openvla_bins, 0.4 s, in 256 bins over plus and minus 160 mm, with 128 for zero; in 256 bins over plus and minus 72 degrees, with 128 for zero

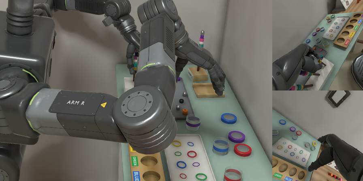R 142 -9 1123, -4 88 48, 100 0 8, 96, tips 15 -12 123, 21 106 124, 4 106 125, -13 107 122, -28 104 102. L 4 -63 1528, -11 93 34, -90 -24 36, 10, tips 15 -29 125, 16 -64 125, 7 -44 73, -10 -40 66, -22 -39 59. Base. Camera 1584, 4 -87 -48

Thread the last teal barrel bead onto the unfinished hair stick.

128 128 128 128 128 128 255 128 128 128 128 128 128 128 128 128 128 128 128 128 128 128 129 105 115 128 128 128 26 128 128 128 128 128 128 128 128 129 128 128 128 128 128 128 128 128 128
